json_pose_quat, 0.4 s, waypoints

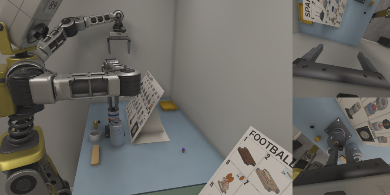R 381 -22 1015, 0 0 -100, 72 -69 0, 22. L 547 281 1241, 0 0 -100, -96 27 0, 110. Base. Camera 87 -863 1397, 47 81 -35, 87 -50 1
{"right": {"position": [0.381, -0.022, 1.015], "rotation": [0.001, -0.921, -0.391, 0.002], "gripper": 0.022}, "left": {"position": [0.547, 0.281, 1.241], "rotation": [0.003, 0.603, -0.798, 0.000], "gripper": 0.110}, "base": [0.000, 0.000, 0.000]}

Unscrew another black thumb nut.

{"right": {"position": [0.382, -0.022, 1.015], "rotation": [0.000, -0.997, 0.078, 0.000]}, "left": {"rotation": [0.003, 0.599, -0.800, 0.000]}, "base": [0.000, 0.000, 0.001]}
